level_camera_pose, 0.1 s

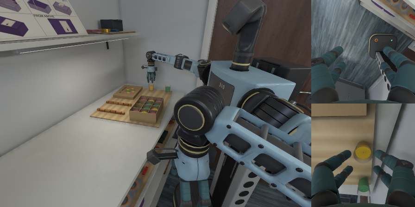R -36 447 1260, 0 100 -1, 25 1 97, 44, tips 18 -30 132, 19 30 131, -19 30 131, -19 -30 131. L 75 346 211, 0 100 0, -8 0 100, 76, tips 19 46 131, 19 -46 131, -19 -46 131, -19 46 131. Base. Camera 555, 0 48 88, 100 -1 0
R491612565500600499525501597044t500500500i500500500m500500500r500500500 L519586303500600500492500600076t500500500i500500500m500500500r500500500 B500500500

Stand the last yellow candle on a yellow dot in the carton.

R491612565500600500525500597044 Lm500499500
